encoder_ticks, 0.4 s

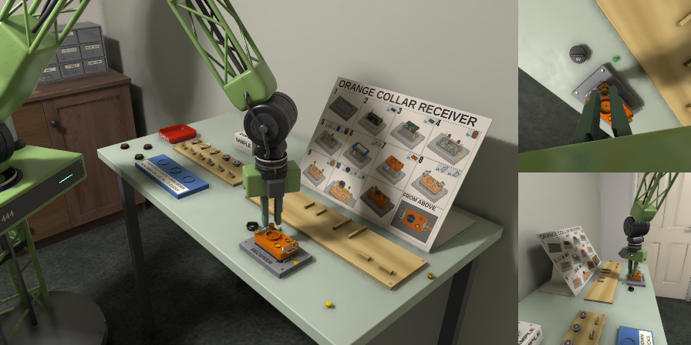R joints -3 40 108 0 32 61, 820 41 866, 0 0 -100, 85 52 0, 16. Torso joints 589. Camera 1069 -729 1410, -30 84 -46, 94 33 -1
2014,2499,3278,2051,2415,2745,16,589

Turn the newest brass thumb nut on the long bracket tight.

2014,2499,3277,2051,2416,2317,16,589
